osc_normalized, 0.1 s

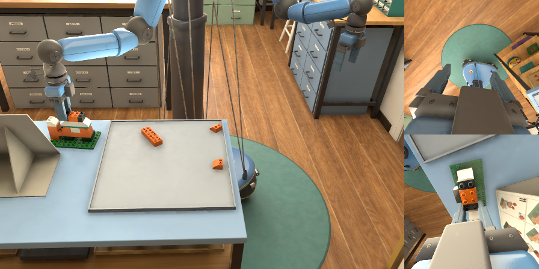R 70 -705 969, 0 0 -100, 69 -73 0, 30. L 551 218 1046, 0 0 -100, 0 -100 0, 94. Base. Camera 1158 -1093 1698, -58 55 -60, 67 74 2

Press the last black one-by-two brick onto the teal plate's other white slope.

[0.001, 0.002, 0.000, 0.000, 0.000, 0.000, 0.03, 0.000, 0.000, 0.000, 0.000, 0.000, 0.000, -1.00, 0.000, 0.000, 0.000]
